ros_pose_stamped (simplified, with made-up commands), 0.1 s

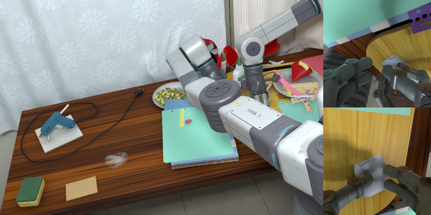R 427 -197 54, -26 25 -93, -67 64 36, 14, tips 0 -14 144, 12 16 146, -12 17 146. L 500 -152 99, -59 5 -81, 10 -99 -13, 13, tips 0 16 146, 12 -15 146, -12 -15 146. Camera 24 723 917, 53 -58 -62, -80 -58 -14
right_pose: {position: {x: 0.4270, y: -0.1973, z: 0.0535}, orientation: {x: 0.387, y: -0.904, z: -0.169, w: 0.071}}
right_gripper: {position: 0.0141}
right_thumb: {thumb_x: 0.0000, thumb_y: -0.0143, thumb_z: 0.1436}
right_index: {index_x: 0.0115, index_y: 0.0162, index_z: 0.1456}
right_middle: {middle_x: -0.0115, middle_y: 0.0174, middle_z: 0.1457}
left_pose: {position: {x: 0.4996, y: -0.1517, z: 0.0985}, orientation: {x: -0.948, y: -0.069, z: 0.306, w: 0.046}}
left_gripper: {position: 0.0134}
left_thumb: {thumb_x: 0.0000, thumb_y: 0.0160, thumb_z: 0.1455}
left_index: {index_x: 0.0115, index_y: -0.0145, index_z: 0.1462}
left_middle: {middle_x: -0.0115, middle_y: -0.0145, middle_z: 0.1462}

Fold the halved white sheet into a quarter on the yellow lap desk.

right_pose: {position: {x: 0.4249, y: -0.1954, z: 0.0550}, orientation: {x: 0.387, y: -0.904, z: -0.169, w: 0.071}}
right_gripper: {position: 0.0197}
right_thumb: {thumb_x: 0.0000, thumb_y: -0.0193, thumb_z: 0.1456}
right_index: {index_x: 0.0115, index_y: 0.0192, index_z: 0.1466}
right_middle: {middle_x: -0.0115, middle_y: 0.0194, middle_z: 0.1467}
left_pose: {position: {x: 0.4995, y: -0.1516, z: 0.0986}, orientation: {x: -0.948, y: -0.069, z: 0.306, w: 0.046}}
left_gripper: {position: 0.0140}
left_thumb: {thumb_x: 0.0000, thumb_y: 0.0165, thumb_z: 0.1454}
left_index: {index_x: 0.0115, index_y: -0.0149, index_z: 0.1464}
left_middle: {middle_x: -0.0115, middle_y: -0.0149, middle_z: 0.1464}
